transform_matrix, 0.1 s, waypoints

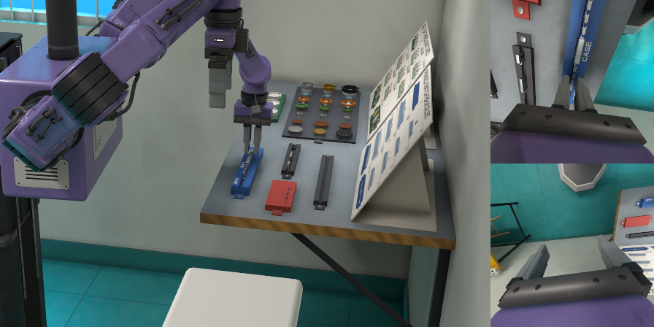R 387 -173 391, 0 0 -100, 0 100 0, 94. L 414 389 51, 0 0 -100, -100 7 0, 14. Base. Camera 530 -1562 868, -6 91 -40, 100 8 3
right matrix: -1.000 0.000 -0.001 0.387 0.000 1.000 0.001 -0.173 0.001 0.001 -1.000 0.391; gripper: 0.094
left matrix: -0.072 -0.997 -0.004 0.414 -0.997 0.072 0.000 0.389 0.000 0.004 -1.000 0.051; gripper: 0.014
base: 0.000 0.000 0.000

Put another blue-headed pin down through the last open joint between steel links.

right matrix: -1.000 0.001 0.000 0.386 0.001 1.000 0.001 -0.173 0.000 0.001 -1.000 0.391
left matrix: -0.073 -0.997 -0.006 0.414 -0.997 0.073 0.000 0.389 0.000 0.006 -1.000 0.061
base: 0.000 0.000 -0.001
